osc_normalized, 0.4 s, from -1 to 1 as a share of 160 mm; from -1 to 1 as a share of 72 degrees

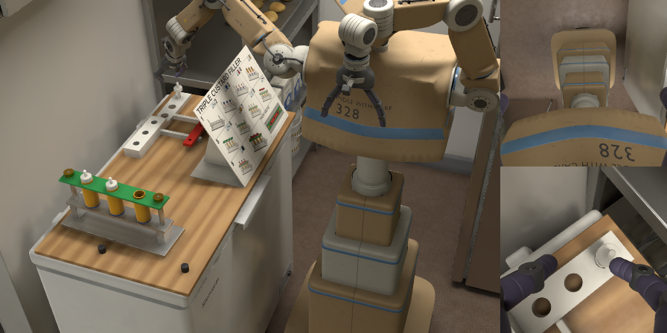R -184 -790 144, -35 -42 -84, -76 64 0, 44, tips 0 -31 146, 0 30 146. L 284 -10 434, 0 0 -100, 0 -100 0, 126, tips 0 75 146, 0 -74 147. Base. Camera 1638 288 1390, -72 -31 -63, -36 93 -5

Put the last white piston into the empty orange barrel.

[-0.194, 0.033, -0.029, 0.001, -0.003, -0.058, 0.29, 0.000, 0.000, 0.000, 0.000, 0.000, 0.000, -0.003, 0.000, 0.001, 0.000, 0.000, 0.000, -1.00, 0.000, 0.000, 0.000, 0.000, 0.000, 0.000, 0.000, 0.000, 0.000]
